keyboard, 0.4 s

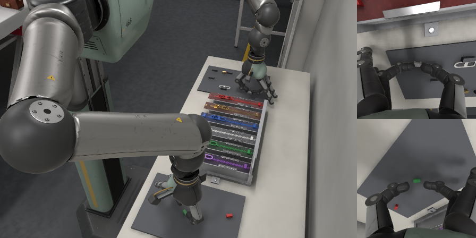R 14 733 445, -1 100 3, -55 -3 84, 26, tips 0 -23 129, 23 103 129, 0 21 130, -23 103 129. L 281 743 969, 2 100 -1, -86 2 50, 10, tips 0 17 129, 23 -91 138, 0 -11 131, -23 -91 139. Base. Camera 761, 0 67 74, 100 0 0

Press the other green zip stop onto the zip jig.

R> x1 L> a7 r45 s8 e3 x10
